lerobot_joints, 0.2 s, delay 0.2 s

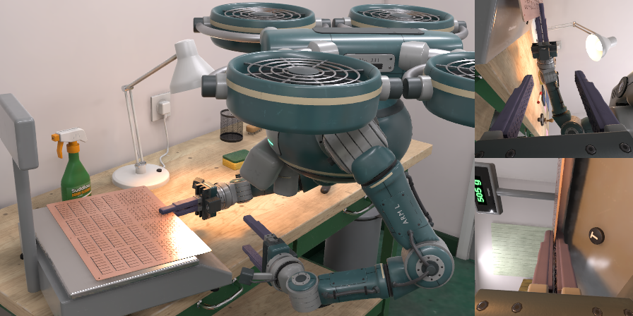R joints -21 9 8 97 -62 43 -21, 354 -143 956, 83 55 1, 1 1 -100, 2. L joints -40 18 -4 117 111 -60 163, 177 22 985, 35 -94 0, 0 0 100, 60. Torso joints 639. Camera 322 1207 1648, -9 -92 -38, -100 9 3
{"right_j1.pos": -21.4, "right_j2.pos": 8.6, "right_j3.pos": 8.0, "right_j4.pos": 96.5, "right_j5.pos": -62.5, "right_j6.pos": 42.7, "right_j7.pos": -20.9, "right_grip.pos": 2, "left_j1.pos": -39.8, "left_j2.pos": 18.1, "left_j3.pos": -3.5, "left_j4.pos": 116.7, "left_j5.pos": 110.8, "left_j6.pos": -59.5, "left_j7.pos": 162.8, "left_grip.pos": 75, "t1.pos": 639.0}

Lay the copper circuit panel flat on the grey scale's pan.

{"right_j1.pos": -21.3, "right_j2.pos": 8.3, "right_j3.pos": 8.2, "right_j4.pos": 96.1, "right_j5.pos": -62.1, "right_j6.pos": 43.2, "right_j7.pos": -21.3, "right_grip.pos": 17, "left_j1.pos": -39.9, "left_j2.pos": 18.1, "left_j3.pos": -3.5, "left_j4.pos": 116.7, "left_j5.pos": 110.8, "left_j6.pos": -59.5, "left_j7.pos": 162.8, "left_grip.pos": 75, "t1.pos": 638.9}
